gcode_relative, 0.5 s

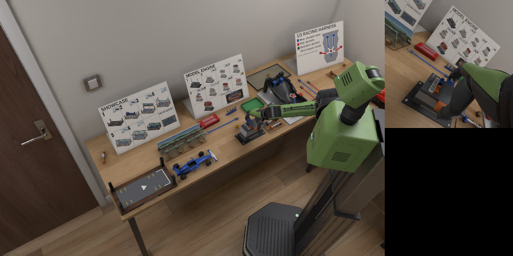R 344 -374 110, 1 -3 -100, 70 -72 3, 86, tips 15 -1 124, 24 100 125, 6 100 125, -10 43 56. Base. Camera 438 816 1447, 14 -62 -77, -98 -22 0

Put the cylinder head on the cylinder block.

G91 G1 X0.0 Y0.0 Z0.0 A0.0 B0.0 C0.0 S90.6
M100 (thumb) -2.3 -42.8 3.9
M100 (index) 1.1 24.2 -2.1
M100 (middle) -0.2 22.8 1.0
